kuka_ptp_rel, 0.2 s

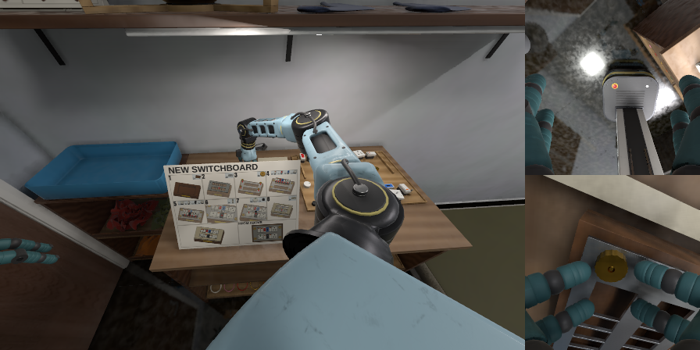R joints 80 61 -106 55 -74 65 19, 509 -514 43, 4 7 -100, -88 48 0, 31, tips 18 -23 109, 19 23 109, -19 23 109, -19 -23 109. L joints 118 30 -115 85 -65 83 -42, 523 142 271, 0 0 -100, 0 -100 0, 112, tips 19 66 131, 19 -66 131, -19 -66 131, -19 66 131. Torso joints 705. Base. Head -54 46. Camera 101 -67 627, 40 -57 -72, -81 -58 0

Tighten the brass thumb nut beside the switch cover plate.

R: PTP_REL {A1 -0.31, A2 -0.14, A3 0.53, A4 -0.15, A5 -0.16, A6 0.76, A7 -6.53}
R: GRIP(30.7)
